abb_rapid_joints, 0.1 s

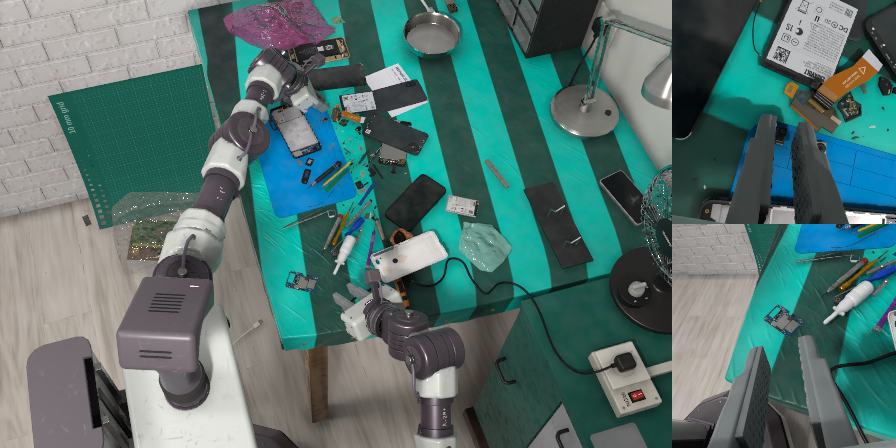R joints 66 3 -55 102 -75 1 -112, 366 217 139, -29 77 -57, 93 36 0, 24. L joints 82 66 -118 15 -36 50 -105, 490 781 14, 56 3 -83, 5 -100 0, 15. Torso joints 573. Camera 146 -448 1557, 15 49 -86, 96 -28 1
T_ROB_R: MoveAbsJ [65.9,2.7,-54.7,101.5,-74.7,1.0,-112.2], vmax, fine, tool0;
T_ROB_R: g_MoveTo 24.1;
T_ROB_L: MoveAbsJ [81.8,65.8,-117.7,15.2,-35.7,49.9,-105.3], vmax, fine, tool0;
T_ROB_L: g_MoveTo 14.6;
Set_torso [572.8];

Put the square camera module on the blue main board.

T_ROB_R: MoveAbsJ [65.9,2.7,-54.7,101.5,-74.8,1.0,-112.2], vmax, fine, tool0;
T_ROB_L: MoveAbsJ [81.3,65.9,-118.8,16.3,-32.7,49.5,-101.7], vmax, fine, tool0;
